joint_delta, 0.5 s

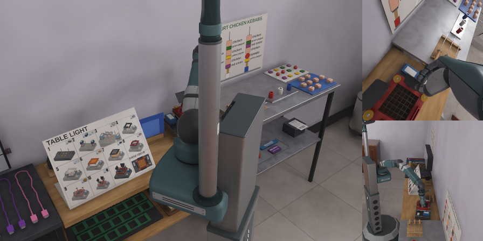R joints 74 62 55 56 55, 276 -639 183, 41 36 -84, -48 -69 -54, 11, tips 15 34 124, 24 60 125, 7 60 125. Torso joints 733. Base. Camera -318 836 1033, 38 -75 -54, -90 -43 -3

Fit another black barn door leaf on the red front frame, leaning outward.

R506490481529499501t500499500i500500500m500500500 B500500500
